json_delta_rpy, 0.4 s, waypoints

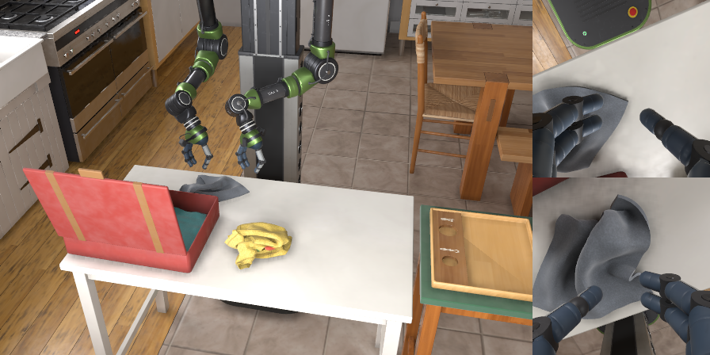R 351 -173 105, 7 0 -100, -30 -95 -2, 36, tips 0 -27 146, 12 26 146, -12 26 147. L 318 18 95, 4 -3 -100, 44 90 -1, 36, tips 0 27 145, 12 -26 147, -12 -26 146. Base. Camera 2012 488 1232, -81 -20 -56, -23 97 -1

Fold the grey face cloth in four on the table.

{"right": {"position": {"x": -50.0, "y": -4.6, "z": -37.4}, "rotation": {"roll": -0.2, "pitch": 4.1, "yaw": -5.9}, "grip": 0.28, "thumb": {"thumb_x": 0.0, "thumb_y": 0.4, "thumb_z": -0.1}, "index": {"index_x": 0.0, "index_y": -0.7, "index_z": -0.1}, "middle": {"middle_x": 0.0, "middle_y": -0.4, "middle_z": -0.2}}, "left": {"position": {"x": 23.1, "y": -26.6, "z": -28.1}, "rotation": {"roll": 1.9, "pitch": 2.4, "yaw": -2.5}, "grip": 0.29, "thumb": {"thumb_x": 0.0, "thumb_y": 0.3, "thumb_z": 0.1}, "index": {"index_x": 0.0, "index_y": -0.4, "index_z": 0.1}, "middle": {"middle_x": 0.0, "middle_y": -0.4, "middle_z": 0.1}}, "base": {"forward": -0.1, "left": 0.1, "turn_left": 0.0}}
